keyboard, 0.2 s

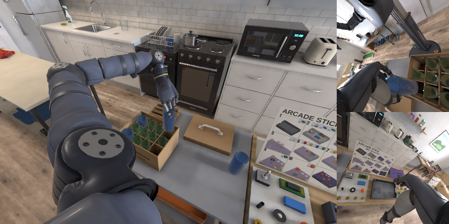R 452 204 -26, 0 100 0, 81 0 58, 96, tips 15 -12 123, 21 106 124, 4 106 125, -13 107 122, -28 104 102. L -2 417 471, 20 98 5, -24 0 97, 33, tips 15 -14 124, 15 -79 125, 6 -45 63, -10 -42 56, -22 -42 51. Base. Head 54 42. Camera 1474, 0 67 74, 100 0 0

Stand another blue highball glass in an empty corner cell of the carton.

L> d1 f9 x15
